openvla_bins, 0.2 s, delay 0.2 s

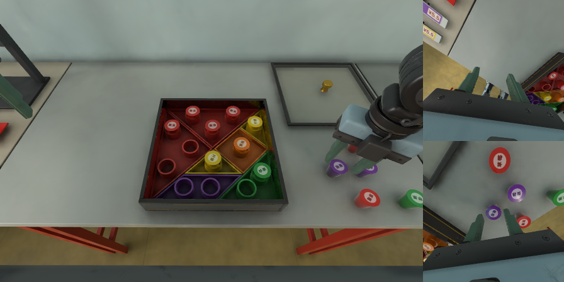R 274 43 415, -1 58 82, 87 41 -28, 44. L -341 -40 323, 1 58 82, 91 -34 23, 60. Base. Head 0 55. Camera 419, 0 -58 -82

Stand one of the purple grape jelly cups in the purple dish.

128 130 130 128 128 128 103 128 128 128 128 128 128 139 128 128 128 128 128
